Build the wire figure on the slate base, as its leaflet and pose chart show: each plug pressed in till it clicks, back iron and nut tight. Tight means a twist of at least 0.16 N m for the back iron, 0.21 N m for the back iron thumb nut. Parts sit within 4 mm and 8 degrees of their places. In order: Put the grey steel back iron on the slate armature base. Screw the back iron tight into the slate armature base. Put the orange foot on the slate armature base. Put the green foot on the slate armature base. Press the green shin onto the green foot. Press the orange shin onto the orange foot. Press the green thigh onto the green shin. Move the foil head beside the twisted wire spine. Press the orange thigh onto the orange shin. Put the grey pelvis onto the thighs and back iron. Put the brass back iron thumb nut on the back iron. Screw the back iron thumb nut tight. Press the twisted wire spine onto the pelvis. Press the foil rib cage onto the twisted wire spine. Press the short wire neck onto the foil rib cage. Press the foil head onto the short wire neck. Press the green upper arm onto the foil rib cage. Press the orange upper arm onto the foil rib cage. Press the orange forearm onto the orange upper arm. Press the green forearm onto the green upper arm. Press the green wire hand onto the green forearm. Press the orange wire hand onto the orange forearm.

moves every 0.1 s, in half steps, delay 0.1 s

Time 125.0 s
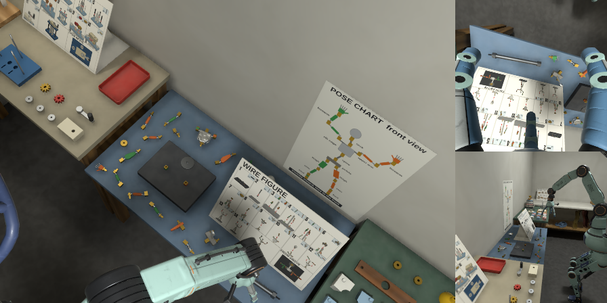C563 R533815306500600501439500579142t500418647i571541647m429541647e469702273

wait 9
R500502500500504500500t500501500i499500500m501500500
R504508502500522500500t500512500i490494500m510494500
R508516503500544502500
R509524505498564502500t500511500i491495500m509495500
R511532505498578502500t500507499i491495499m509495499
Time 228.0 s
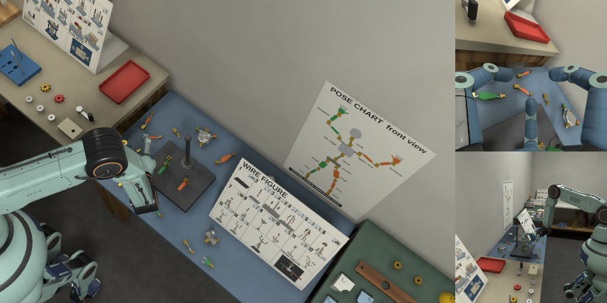C563 R451843426473531591594486532055t500465636i531518637m469518637e442740366

R499498548484432444500
R505506547484434442500
R509510547487434440500
R510514551488434442500
R510518551490436445500
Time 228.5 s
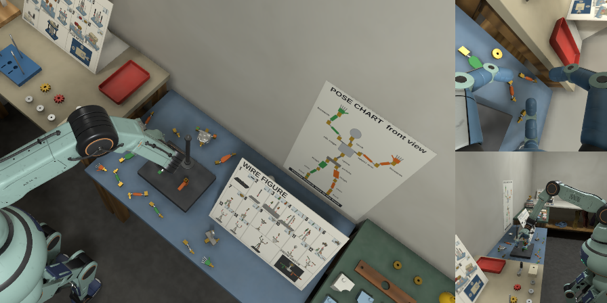C563 R451845437451560563547457577055t500465636i531518637m469518637e437736375

R512524554490434443500
R512526556490432445500
R512530558492432447500
R512532558492432449500
R510534557490432449500
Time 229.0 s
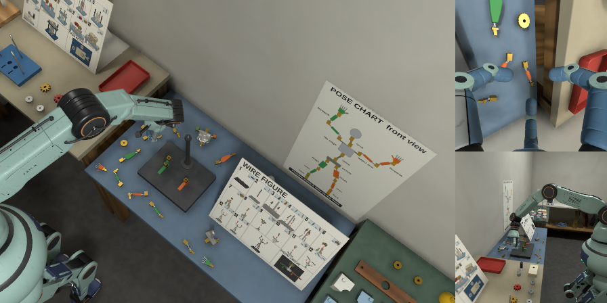C563 R455853452463590524461462584055t500465636i531518637m469518637e426743393

R508532557490434450500
R508528551489438454500
R507526543488446460500
R504522535489456469500
R503518527493468475500
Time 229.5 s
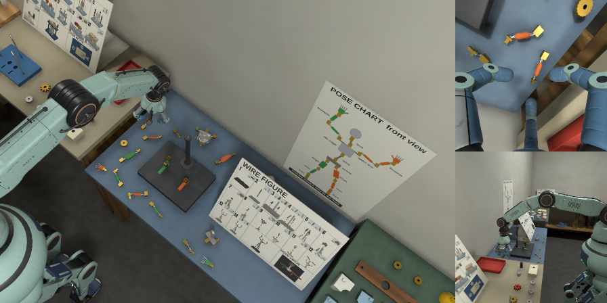C563 R458860464491600503417491555055t500465636i531518637m469518637e418751404

R501512512496482485500
R500504504
hold
hold
hold
hold
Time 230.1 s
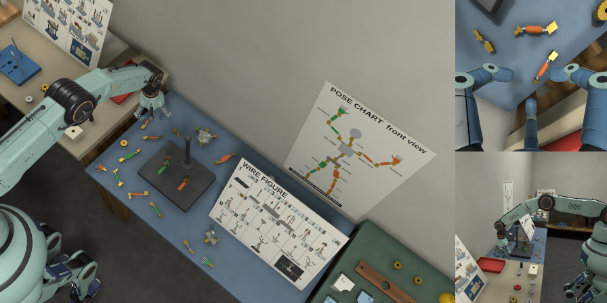C563 R459862466500600500411500545055t500465636i531518637m469518637e414754407

Rt500511499i503502502m497502502
Rt500504504i507504502m493504502
Rt500507502m493504502
Rt500511498i506504502m493504502
Rt500512496
Rt500513495i503502502m496502502
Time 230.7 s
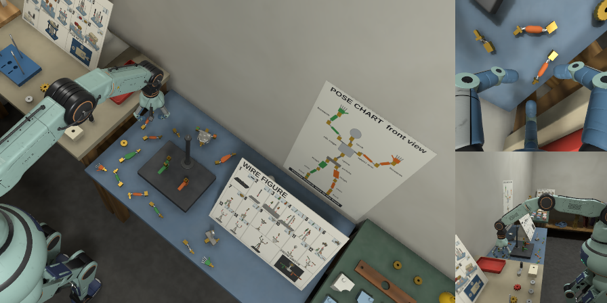C563 R459862466500600500411500545059t500474638i537521639m463521640e414754407

Rt500512495i503502502m497502502
Rt500510495i503502502m497502502
Rt500509495i503502501m497502501
Rt500509495i503502501m497502501
Rt500508496i503502502m497502502
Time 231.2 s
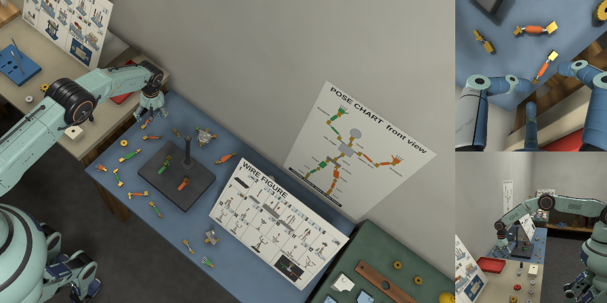C563 R459862466500600500411500545054t500492630i542524642m457525642e414754407

Rt500508496m497502501
R500502500t500508496i503501501m497502501
R500518500t500508495i503502501m497502501
R498536500t500508495i504502501m497502501
R498546500t500508494m497502501
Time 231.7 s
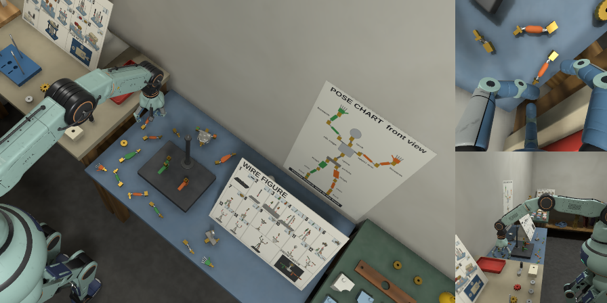C563 R459864466500600500411500545061t500506623i546527644m452528644e414758407

R498546500t500508494i503501501m497502501
R498542500t500508494i503501501m497502501
R500538500t500508491i503502501m497501501
R500530500t500508490i503502501m497501501
R500522500t500508490i503502501m497502501
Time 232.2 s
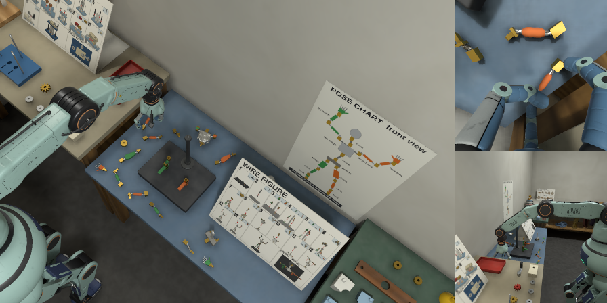C563 R458875466500600500411500545075t500517614i551529645m448530646e414766408

Rt500506491i503502501m497502501
R500502500t500504493i503502501m497502501
Rt500502495i503502500m498501500
Rt500501496i502501500
Rt500501496i494496500m506497500
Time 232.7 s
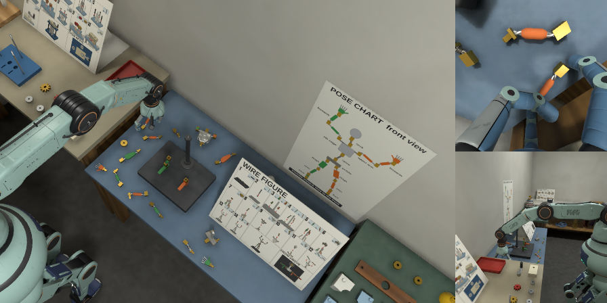C563 R458878466500600500411500545088t500526601i556532647m444533647e414769407

Rm506496500
Rm506496500
Rt500500501i496498500m505497500
Ri494497500m507497500
Ri491497500m508497500
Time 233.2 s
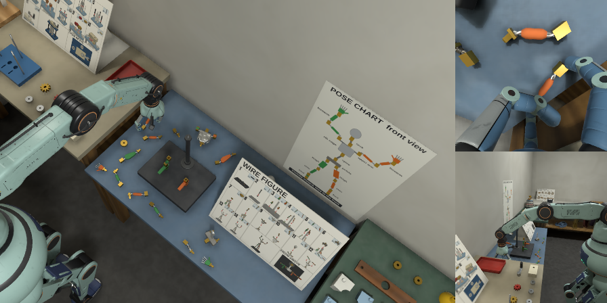C563 R458878466500600500411500545081t500527598i552529646m448529647e414769407

Rt500501501i489497500m510497500
Rt500501502i488498500m511497500
Rt500501502i488499500m512498500
Rt500501502i487500500
hold
hold
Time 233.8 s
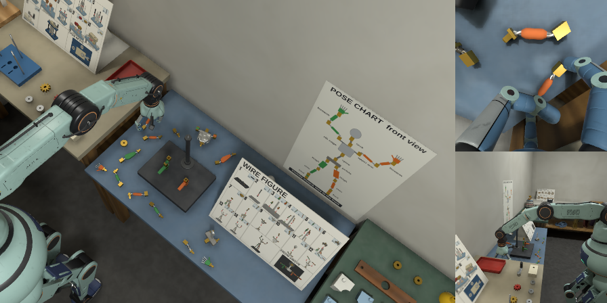C563 R458878466500600500411500545080t500528601i550528646m449528646e414769407

R500502500500500500500
R500498500
R500490500
R500482500
R500474500
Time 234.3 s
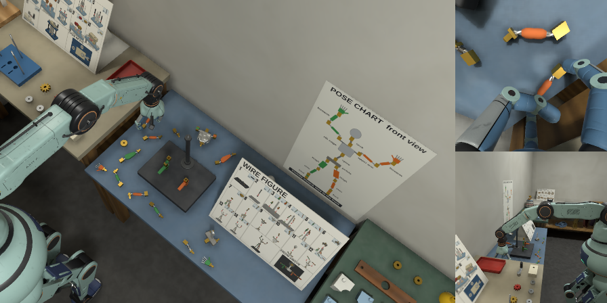C563 R458876466500600500411500545074t500529601i545529647m454528646e414767407

R500468502t500500501i512499500m491501500
R500478500i512500500m490502500
Ri509500500m492502500
Ri501501500m498501500
hold
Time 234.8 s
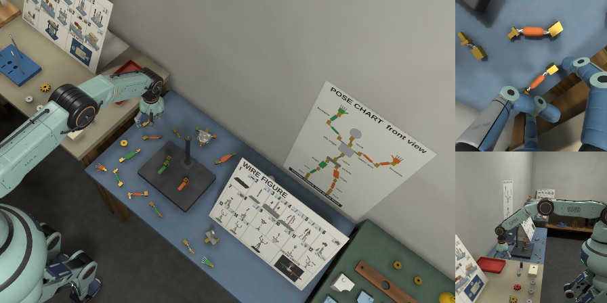C563 R458871466500600500411500545079t500529602i550528647m451528647e414762407

Ri491496500m509495500
hold
Ri492496500m508496500
Ri494496501m506496501
Ri494497501m506497501
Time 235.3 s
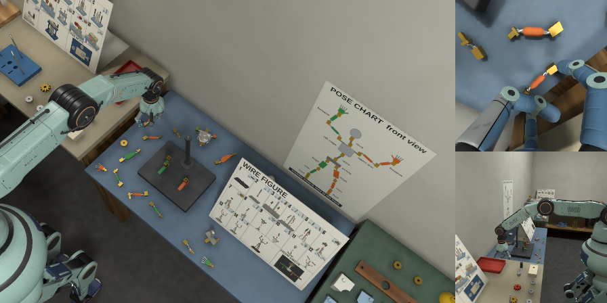C563 R458871466500600500411500545067t500529602i541524647m459524647e414762407

Ri494496501m506497501
Ri494496500m506496500
Ri493496500m506496500
Ri493496500m507496500
Ri493496500m506496500
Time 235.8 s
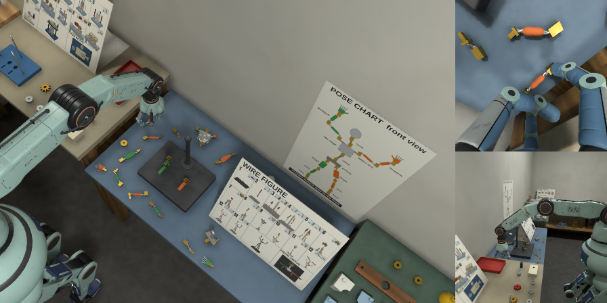C563 R458871466500600500411500545055t500529602i533519648m466519648e414762407

Ri493496500m506496500
Ri493496499m507496499
Ri493496499m507496499
R500496502502502502500i494497499m507497499
R500478504507510509500
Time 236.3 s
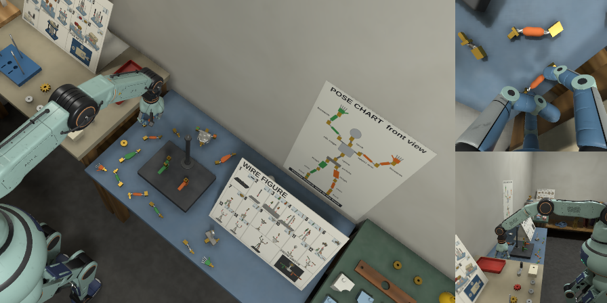C563 R458871466500600500411500545040t500529602i523513647m476514647e414762407

R498462504516520520500
R495468506526532535500m501499500
R495482509533540544500
R497490510531538542500
R499492510526530535500
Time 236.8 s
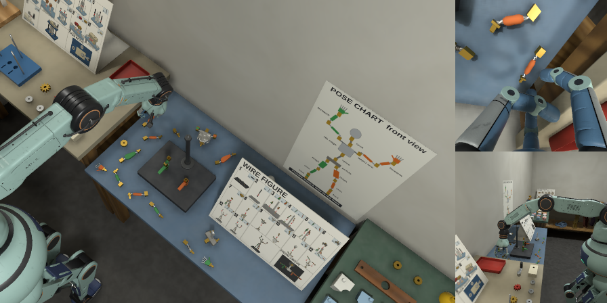C563 R457865469480596520426472561034t500529602i520512647m480511647e420757402

R499498506516518522500
hold
hold
hold
hold
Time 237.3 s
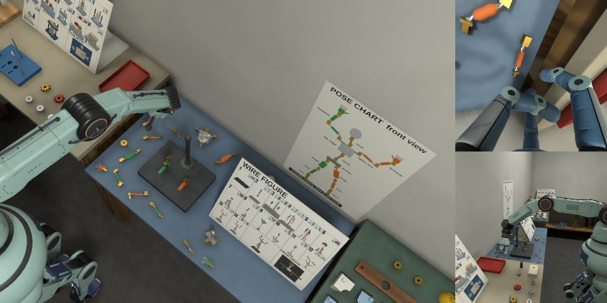C563 R456863470469588535441453566034t500529602i520512647m480511647e424759398

R498500500
hold
R498500500
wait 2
R498518502
R495538506
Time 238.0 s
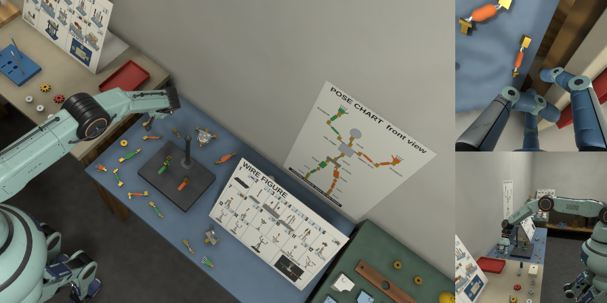C563 R456863470468588535441453566034t500529602i520512647m480511647e424759399

R493546507500498500500
R493544509
R495542507
R495540506
R495530506
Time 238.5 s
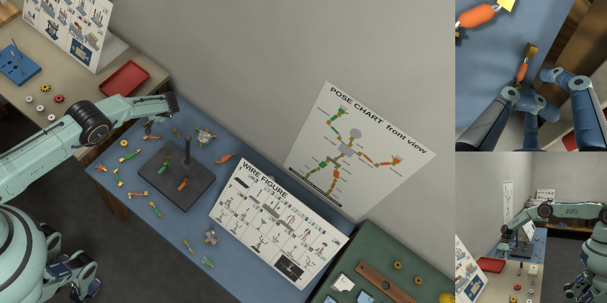C563 R454874472468588535441453565034t500529602i520512647m480511647e424771399

R496520504500500498500
R498510502
hold
hold
hold
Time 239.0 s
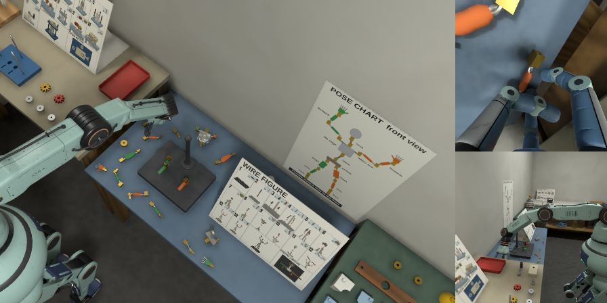C563 R454879473469588535440453565034t500529602i520512647m480511647e423775400

R511500489
R523500476
R527500471
R525498473
R512492485
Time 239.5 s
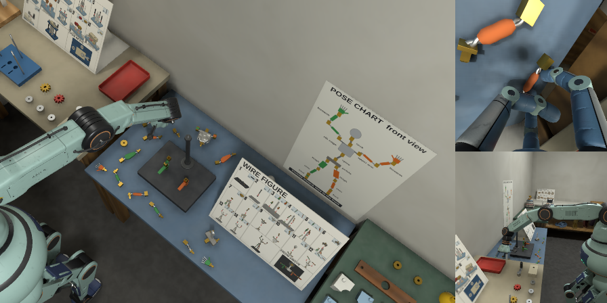C563 R457879469469588535440453565034t500529602i520512647m480511647e425775397

R500484500
R495464507
R495452506
R498464502
hold
